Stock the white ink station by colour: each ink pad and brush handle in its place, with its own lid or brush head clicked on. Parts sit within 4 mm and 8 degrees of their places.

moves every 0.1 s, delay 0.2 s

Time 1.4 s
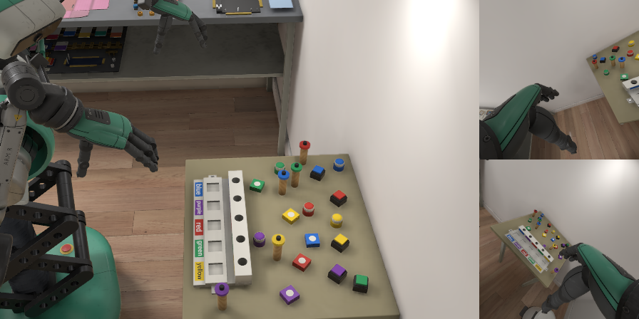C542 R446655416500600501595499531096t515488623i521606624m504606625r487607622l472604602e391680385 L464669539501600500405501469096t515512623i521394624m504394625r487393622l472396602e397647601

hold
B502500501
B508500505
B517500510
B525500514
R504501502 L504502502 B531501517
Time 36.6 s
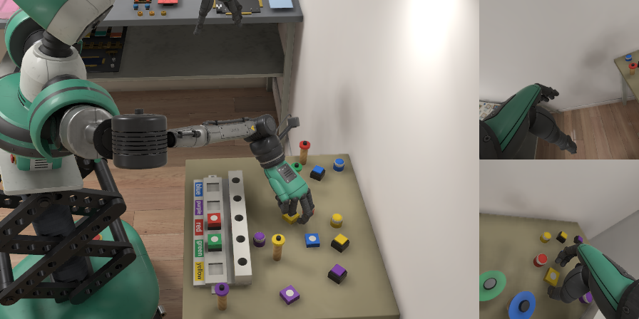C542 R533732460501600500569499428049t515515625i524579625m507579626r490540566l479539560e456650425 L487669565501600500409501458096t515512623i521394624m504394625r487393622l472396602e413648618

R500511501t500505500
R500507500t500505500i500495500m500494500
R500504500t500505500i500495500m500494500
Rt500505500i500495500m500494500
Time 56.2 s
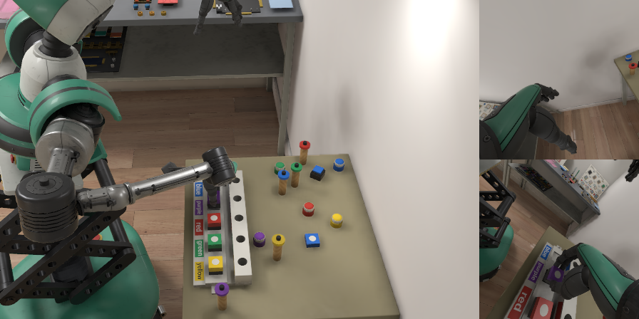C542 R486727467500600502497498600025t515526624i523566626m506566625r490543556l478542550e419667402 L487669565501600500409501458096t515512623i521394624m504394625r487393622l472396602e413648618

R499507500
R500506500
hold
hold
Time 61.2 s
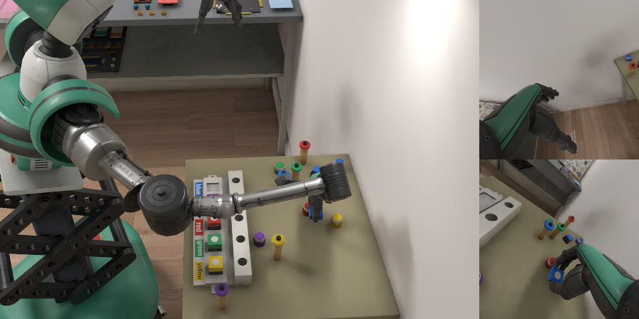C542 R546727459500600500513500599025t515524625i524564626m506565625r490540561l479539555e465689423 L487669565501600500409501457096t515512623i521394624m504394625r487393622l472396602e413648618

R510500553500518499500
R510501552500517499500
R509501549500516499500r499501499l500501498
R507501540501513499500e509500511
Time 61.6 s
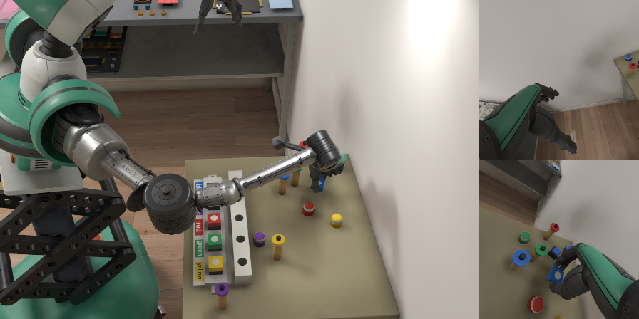C542 R550727481500600500538500593025t515524625i524564626m506565625r491540558l479539553e467690425 L487669565501600500409501458096t515512623i521394624m504394625r487393622l472396602e413648618

R505501529501510500500
R503503515r500501499l500501499
R501505505500502499500
hold
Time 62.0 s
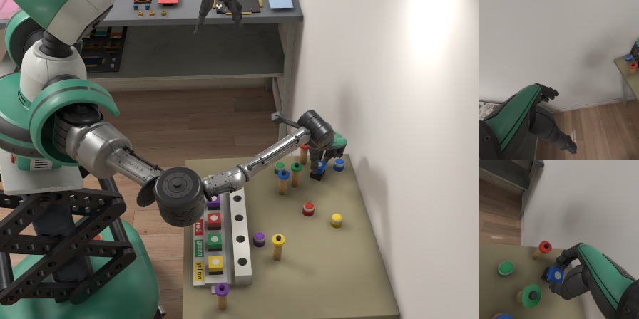C542 R552727496500600501552499585025t515524625i524564626m506565625r490540557l479540552e471691430 L487669565501600500409501458096t515512623i521394624m504394625r487393622l472396602e413648618

R499501499500500500500r500502499l500501500
hold
hold
R500501501500503500500t502521495i498489497m500491497
R500503502500505500500t504532489i498484495m499486494r500500501
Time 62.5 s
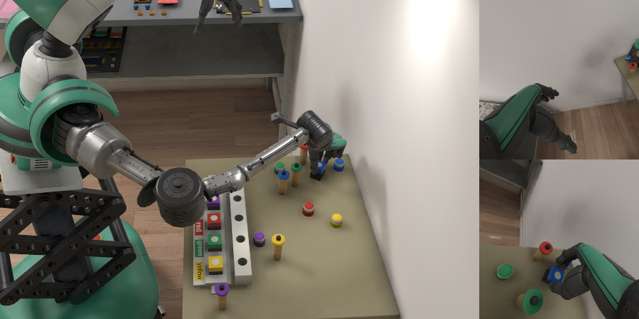C542 R552729497501600501554499584025t515524625i524564626m506565625r490542556l478542551e471691431 L487669565501600500409501458096t515512623i521394624m504394625r487393622l472396602e413648618

R500506501500504500500t505539484i497480493m499483492
R500509500i497480492m499482492
R500511499t505539483i497478491m499481491r500501499
R499510499
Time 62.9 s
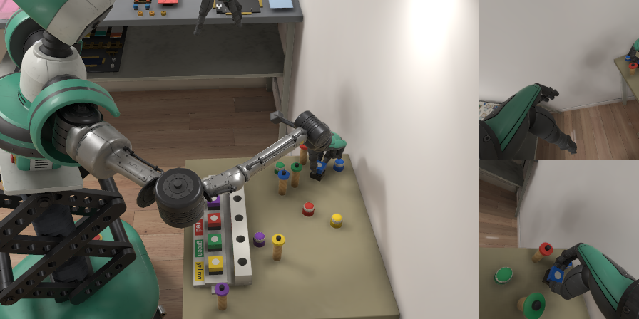C542 R553730497501600501558499582024t515525625i524564626m506565625r490543557l478542551e471692430 L487669565501600500409501458096t515512623i521394624m504394625r487393622l472396602e413648618

R499511499500500500500
R499515498
R499519498
R499522497t504540483i495481493m499482492
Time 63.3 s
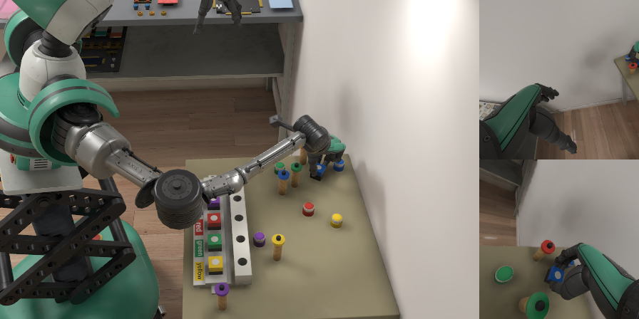C542 R553732497502600502558498581024t515525625i526563625m506565625r490543556l478542551e470692430 L487668565501600500409501458096t515512623i521394624m504394625r487393622l472396602e413648618

R499522497
hold
hold
R500509499t505537485i496482493m498483493
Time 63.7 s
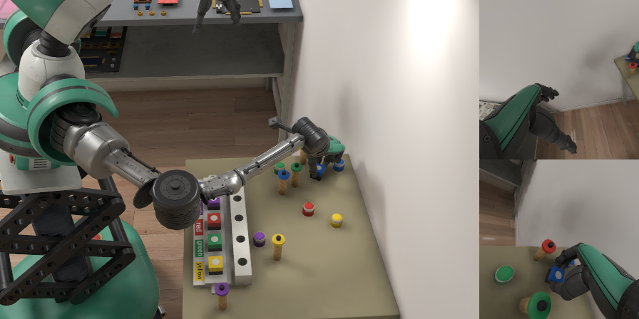C542 R553733497503600502558496581023t514525624i525563625m507564624r490543556l478542551e470693430 L486668565501600500409501458096t515512623i521394624m504394625r487393622l472396602e413648618

R500499500t504534488i497484495m499485495
R500492500t504531490i498485495m499486495
R499485499t504529491i498486496m500487496
R494471499500498499500t503523494i498488497m499489496
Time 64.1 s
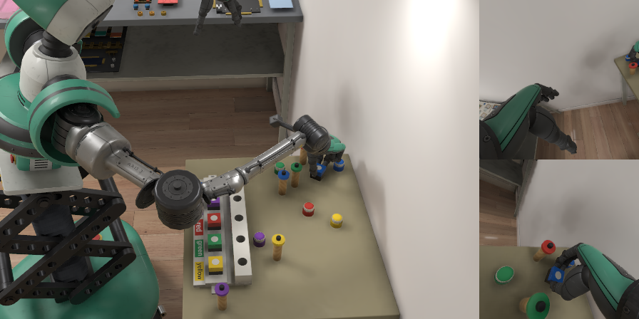C542 R553732497501600501558499581024t514525624i524564626m507565625r490543556l478542551e470693430 L487669565501600500409500457096t515512623i521394624m504394625r487393622l472396602e413648618

R486461498500496499500i498488496
R476459496500494500500
R467463493500491500500e487485483
R457473491500489501500
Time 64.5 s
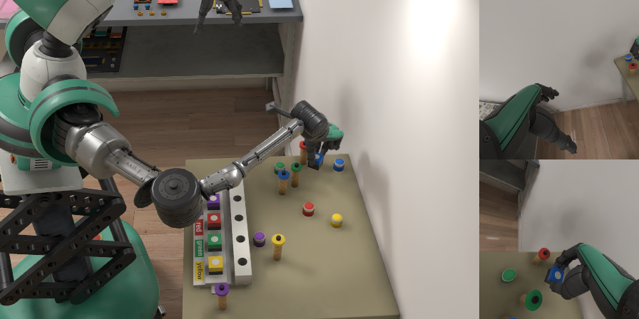C542 R549719497502600501555498584025t514525625i524564626m506565626r490543556l478542551e470690429 L487668565501600500409501458096t515512623i521394624m504394625r487393622l472396602e413648618

R450482490500487501500
R446493490500486501500
R446500490500486501500
R445505490500486501500
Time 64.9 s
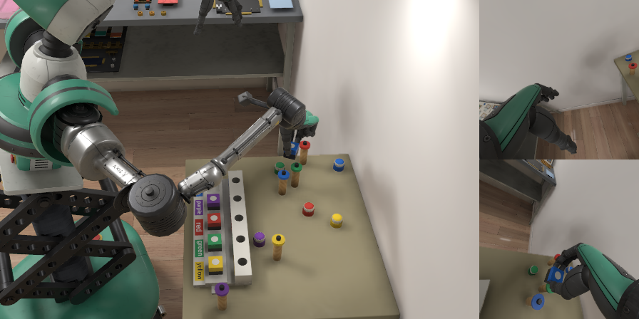C542 R530709493502600501540498592025t514525625i524564626m506565625r490543556l478542551e462685419 L487668565501600500409501458096t515512623i521394624m504394625r487393622l472396602e413648618

R446508490500486501500
R446511490500486502500
R447515491500486502500
R450521491500487501500e462489488
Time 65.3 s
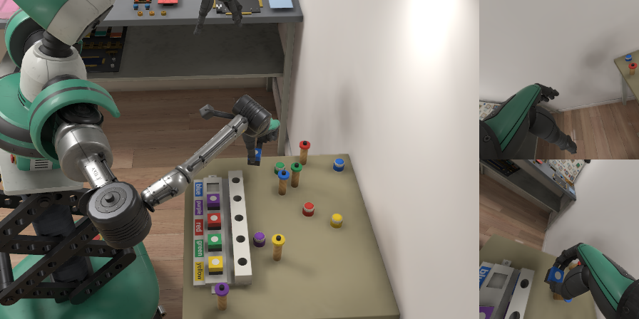C542 R507711488502600501521499598025t514525625i524564626m506565625r490543556l478542551e446680409 L487669565501600500409501458096t515512623i521394624m504394625r487393622l472396602e413648618

R456526492501489501500
R469526495501492501500
R482524497500495501500
R492517499
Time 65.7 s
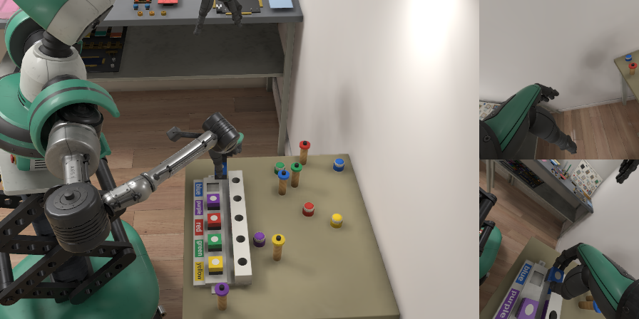C542 R488720484502600501504499600025t514525625i524564626m506565625r490543556l478542551e430675403 L487669565501600500409501458096t515512623i521394624m504394625r487393622l472396602e413648618

R498510500
R500505500
hold
hold
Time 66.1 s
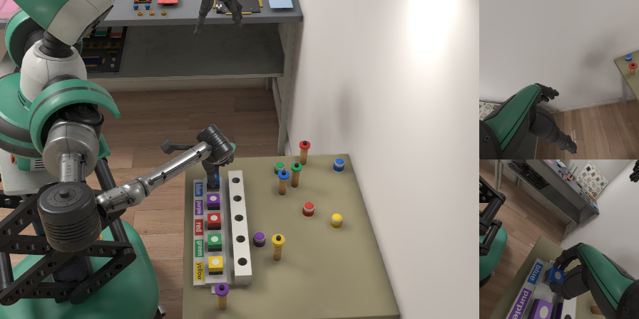C542 R485727484501600501501499600025t514525625i524564626m506565625r490543556l478542551e427673402 L487669565501600500409501458096t515512623i521394624m504394625r487393622l472396602e413648618

hold
R499501499500501500500
R498504499500502500500t502524493i498489497
R498507499
R499508500
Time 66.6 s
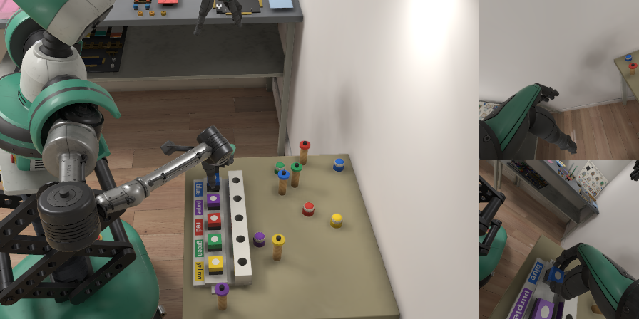C542 R485728483501600501502499600025t514525625i524564626m506565625r490543556l478542551e427673402 L487669565501600500409501458096t515512623i521394624m504394625r487393622l472396602e413648618

R500505500
hold
hold
Rt501518496i499492498m500492497
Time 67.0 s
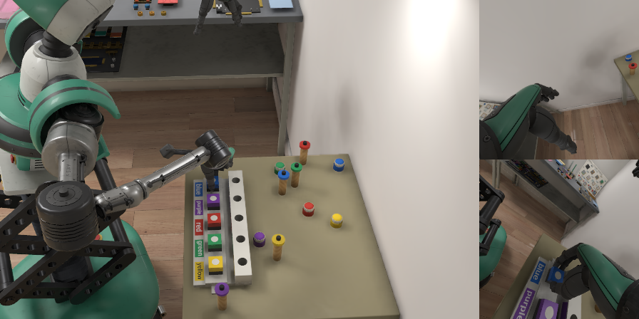C542 R485730483501600501502499600025t514525625i524564626m506565625r490543556l478542551e426673402 L487669565501600500409501458096t515512623i521394624m504394625r487393622l472396602e413648618

R501500500t500506499i500497499m500497499
Rt500499500i500501500m500501500
R501499499t500499500
R500498499t500499500i500502500m500502500
R500497500t500498500i500503500m500502500
R500492500t500496500i500507500m500506500r500499501l500499501
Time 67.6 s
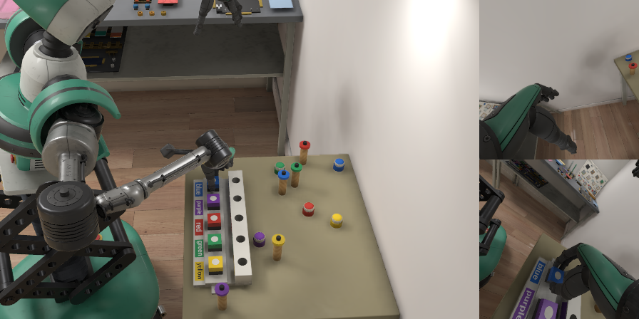C542 R485730483501600501502499600028t514523625i524565626m507567626r490543556l478542551e426673402 L487669565501600500409501458096t515512623i521394624m504394625r487393622l472396602e413648618

R503486501500501500500t501492499i500511499m500510499r500500503l500500503
R513486505500504500500t501490499i500514499m500513499r500499504l500499504
R525491510500507501500i500510500m500509500r500497505l501497504
R538496515500510501500t501497500r500498506l501498505
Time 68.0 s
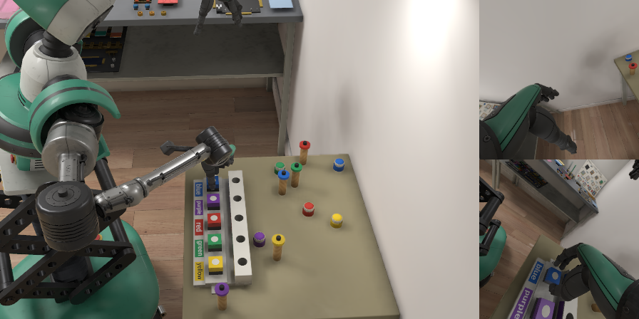C542 R485726483501600501503499600039t514519625i524572626m507573625r490543557l478541552e426673402 L487669565501600500409501458096t515512623i521394624m504394625r487393622l472396602e413648618

R547498518500513500500r499500503
R550500520501514499500r500500503
R551501520501514499500r500500502l500500502
R550503519500514499500i500499500
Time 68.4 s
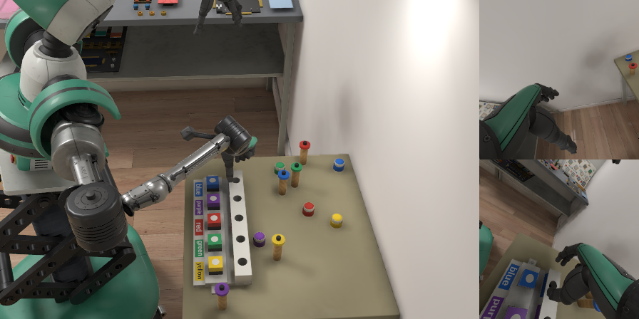C542 R500724489500600501517499599055t515512624i524582626m507582625r490541564l479539558e440677406 L487669565501600500409501458096t515512623i521394624m504394625r487393622l472396602e413648618

R548505519500514499500
R538507515500511499500
R527508510500508499500r500499501e517507514
R514508505e508501507
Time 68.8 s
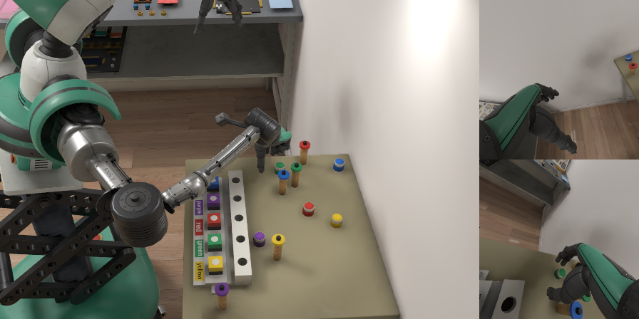C542 R521725498500600502537499593055t515512624i524582626m507582625r490541566l478539560e456686415 L487669565501600500409501458096t515512623i521394624m504394625r487393622l472396602e413648618

R505506502
R500504500
hold
hold
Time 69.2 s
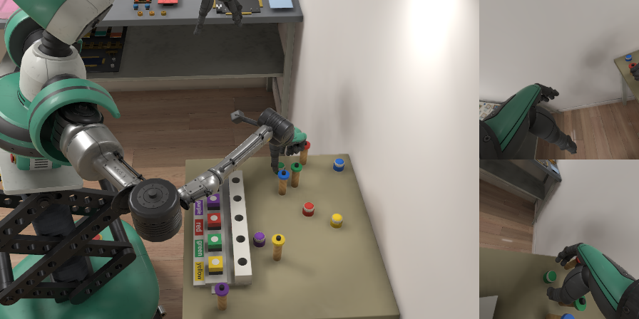C542 R528728501500600502543498590054t515512624i524581626m507582625r490540566l478539560e461688419 L487669565501600500409501458096t515512623i521394624m504394625r487393622l472396602e413647618

hold
R500505500t500503500i500497500m500497500
R500511500t500505500i500495500m500495500
R500515500i500495500m500495500
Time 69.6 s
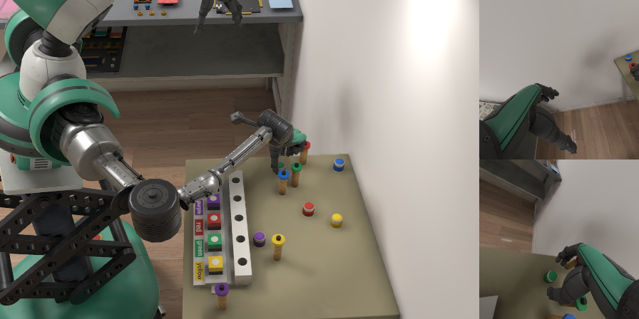C542 R528729501501600502543498590054t515512624i524581626m507582625r490540567l478539560e460688419 L487669565501600500409501458096t515512623i521394624m504394625r487393622l472396602e413648618

R499515500t500504500i500494500m500495500
R499511500t500504500i500494500m500495500
R499507500t500504500i500494500m500495500
R500503500t500504500i500493500m500495500
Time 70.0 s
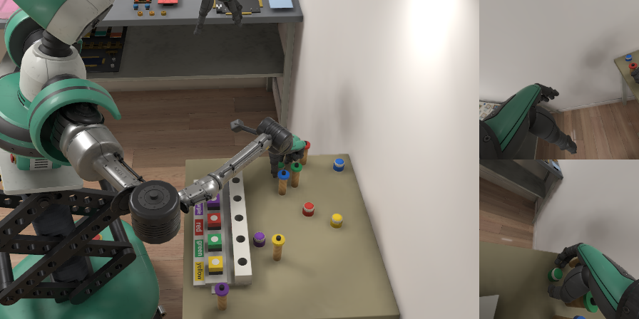C542 R528735501500600502543498590043t515517624i524575626m507575625r490540567l478539560e460689419 L487669565501600500409501458096t515512623i521394624m504394625r487393622l472396602e413648618

Rt500504500i500493500m500495500
Rt500505500i500493500m500495500
Rt500505500i500493500m500495500
Rt500506500i500493500m500495500
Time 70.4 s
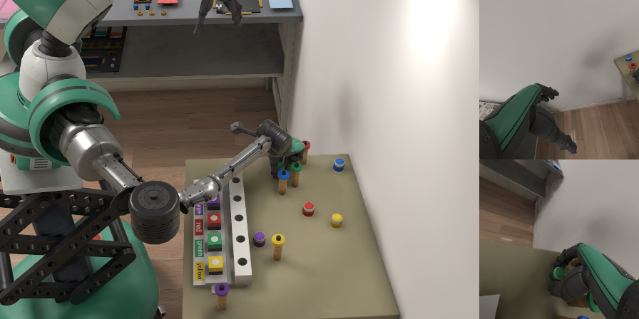C542 R528736501501600502543498590032t515520625i524566626m507569625r490540567l478539560e460689419 L487668565501600500409501458096t515512623i521394624m504394625r487393622l472396602e413647618

Rt500506500i500493500m500495500
R500497500t500504500m500495500
R500492500t500502499i499498499m500495500
R500480500t500505499i499495499m500499500
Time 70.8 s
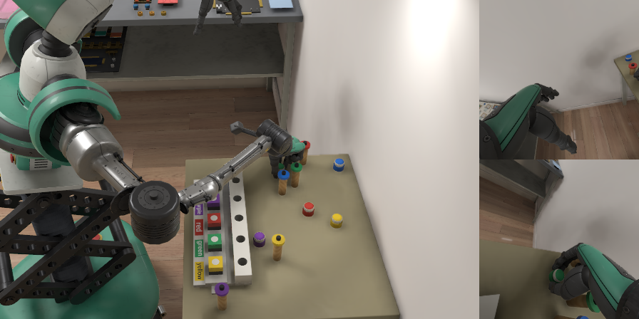C542 R528736501500600501543499590023t515523625i525560627m507563626r490540567l478539560e460689419 L487669565501600500409501458096t515512623i521394624m504394625r487393622l472396602e413648618

R500468500t501514497i498492498m500497498r500501498l501500499
R500459500t502523494i498488496m499493496r500500497l501500497
R501457499t503527492i497486494m499490495r500500497
R503467496500497500500t503525493r500500497l501500497
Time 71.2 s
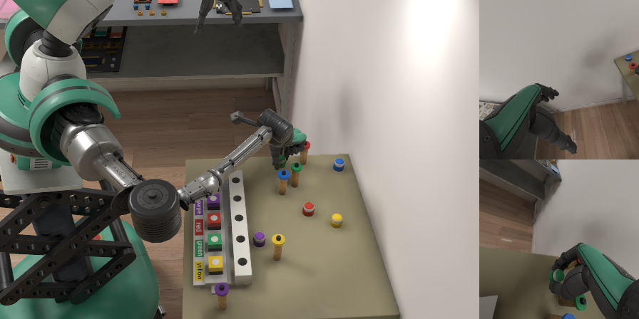C542 R528726501501600502543498590021t515524625i524559627m507562626r490540565l479539559e460688419 L487669565501600500409501458096t515512623i521394624m504394625r487393622l472396602e413648618

R506480491500493500500i497488495r500500497l501500497
R512491482500486500500t502518496i498492497m500493497r500500497
R517498474500480500500r500500497l500500498
R517501475500480500500t502519495i498491497m500492497r500500497l500500498
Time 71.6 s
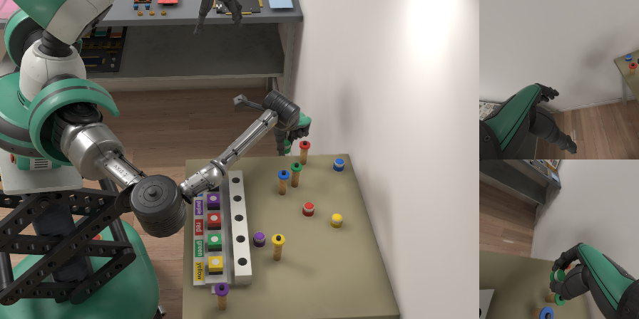C542 R530714498501600502536498593019t515525625i524557626m506561625r490540562l480539555e462686420 L487669565501600500409501458096t515512623i521394624m504394625r487393622l472396602e413648618

R513502481500484500500t503521494i498490496m500491496l500500498
R507503489500491500500t503523493i497489496m499490496r500501498l500501498
R503504496t503524493i497488496
R500503499t502518496i498492498m499492497r499501498l500501499
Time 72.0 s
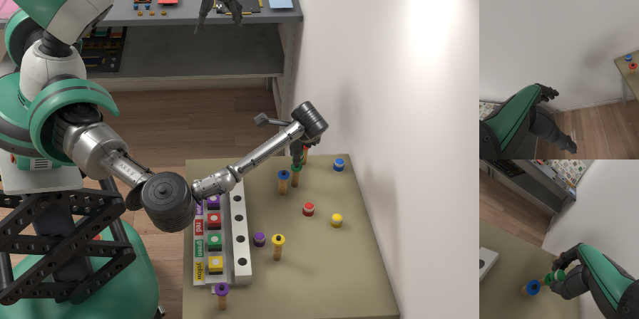C542 R536714489500600503513497599019t515525625i524557626m507562625r491540559l479539553e466688424 L487669565501600500409501458096t515512623i521394624m504394625r487393622l472396602e413648618

Rt502517496i498491497r499501499l500501499
hold
R500500499r500502499l500501499
R500500500499500500500t502521494i498490496m500491496e501496500
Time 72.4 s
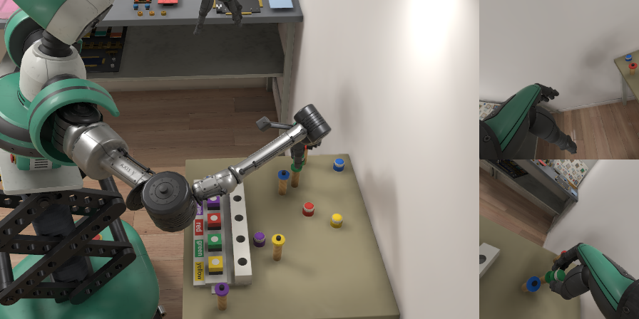C542 R537716488500600503510497599019t515525625i524557626m506562625r490541557l479541551e466688425 L487669565501600500409501458096t515512623i521394624m504394625r487393622l472396602e413648618

R499500502499499502500t503527491i497487494m500488494
R499500503498499504500t503528490i497486494m500487494
R499502503t503529490i497486495m500486494
R499503501
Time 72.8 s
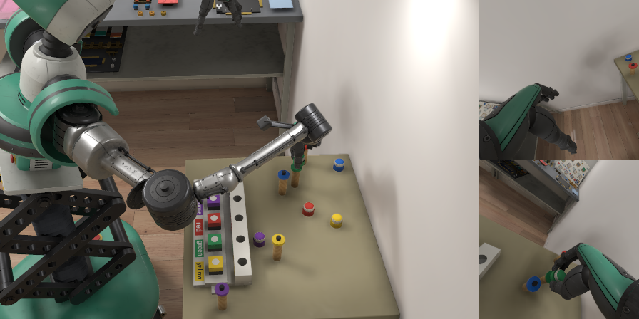C542 R537716489498600501510499600018t515526625i524557626m506561625r490543556l478542551e467687425 L487669565501600500409501458096t515512623i521394624m504394625r487393622l472396602e413648618

R499505500
R500507500
R500508500
R500510499t503530490i497485494m499485493
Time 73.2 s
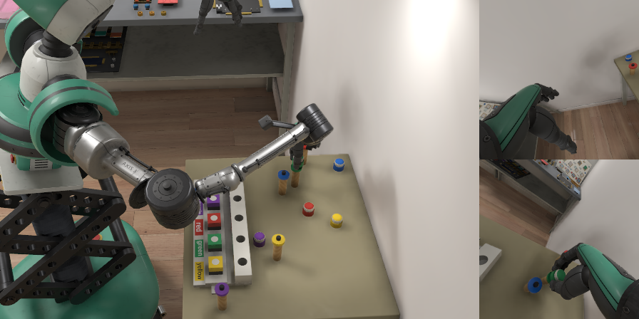C542 R536718489496600500509500600018t515526625i524557626m507562625r490543556l478542551e468688426 L487669565501600500409501458096t515512623i521394624m504394625r487393622l472396602e413648618

R501514498500500501500t503533487i497483493m499483492
R501516498t504537485i496482492m498482492
Rt504539483i495481491
Rt504538484i494483492
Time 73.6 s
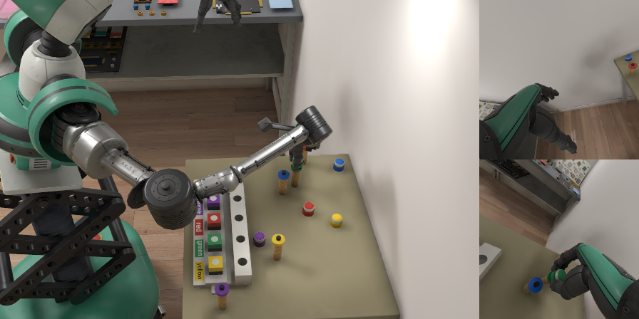C542 R536718489497600501510499600017t515526624i526555625m507561625r490543556l478542551e468688426 L486668565501600500409501458096t515512623i521394624m504394625r487393622l472396602e413648618

R501515498i497481491
R502515498
R502516498
R502519498
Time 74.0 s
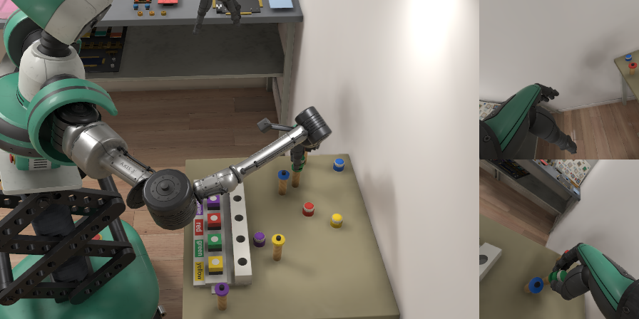C542 R536718489497600501510499600017t514527624i521556626m503561625r490543556l478542551e467688426 L486668565501600500409501458096t515512623i521394624m504394625r487393622l472396602e413648618

R503523497
R503523497
hold
hold
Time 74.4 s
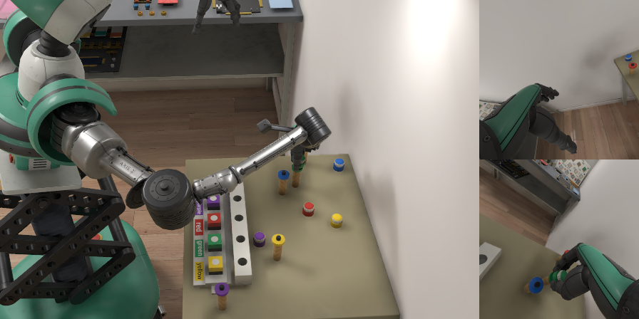C542 R536719489498600502510498600017t513526624i520556625m503561624r490543556l478542551e467688426 L486668565501600500409501458096t515512623i521394624m504394625r487393622l472396602e413648618

hold
R502511498t505536485i499482492m503484493
R501500499t505533488i500484493m503486494
R501497500t504531489i501484494m502487495
R500495500t504529490i501485494
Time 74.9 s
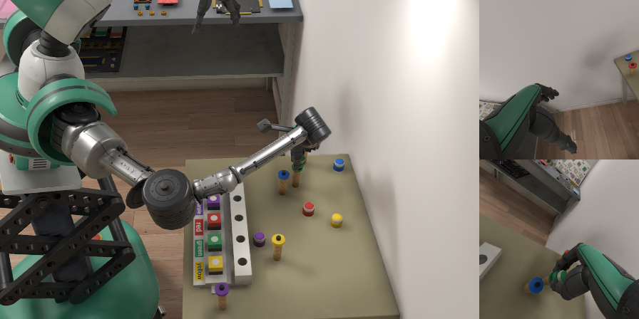C542 R536718489497600501510499600017t514526624i520556625m504561624r490543556l478542551e468688426 L486668565501600500409501458096t515512623i521394624m504394625r487393622l472396602e413648618

R499493500t504528491i497487495
R499492500t504523493i497490496m499488495
Rt504523494
Rt504522494
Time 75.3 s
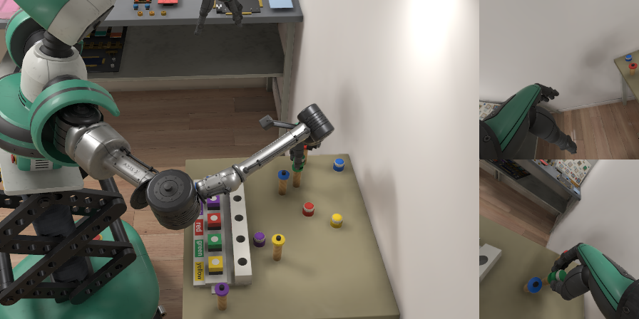C542 R536717489496600500509500600017t514526624i524554625m506562626r490543556l478542551e468688426 L487668565501600500409501458096t515512623i521394624m504394625r487393622l472396602e413648618

Rt504519495i498491496m500490496
hold
Rm500491496
Ri497490496
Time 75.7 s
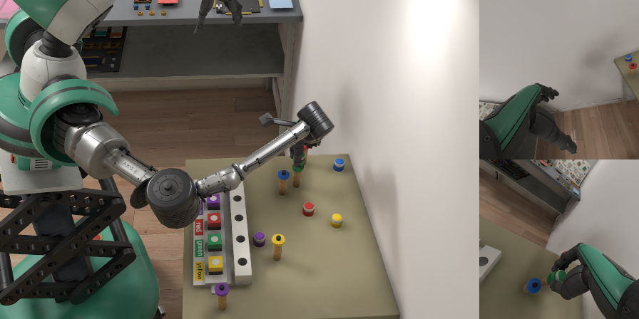C542 R536716489496600501510500600018t515526625i524555626m506562625r490543556l478542551e468688427 L487668565501600500409501458096t515512623i521394624m504394625r487393622l472396602e413648618

hold
hold
R500500500500500499500
R499500500501500495500
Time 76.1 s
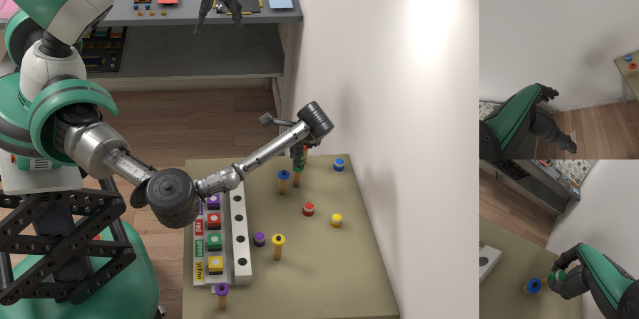C542 R536716489496600501510500600018t516526625i524555626m506562625r490543556l478542551e468688427 L487668565501600500409501458096t515512623i521394624m504394625r487393622l472396602e413648618

R499501500502500491500
R499503500502500492500
R500506500
R500507500
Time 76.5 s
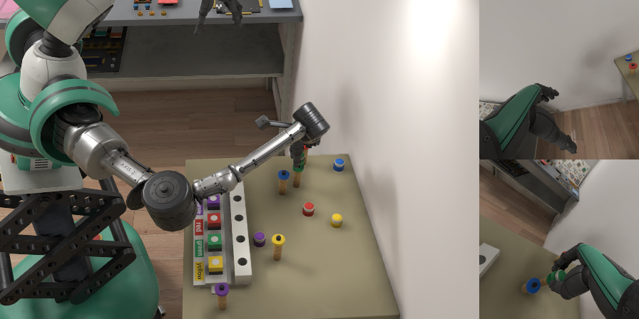C542 R537716489503600502510498600018t516526625i524556626m506562625r490543556l478542551e466688424 L487669565501600500409501458096t515512623i521394624m504394625r487393622l472396602e413648618

R500508500t503518495
R500508500
R500509499t503520495i497489496
R500509499t503522494i497488495m500490496
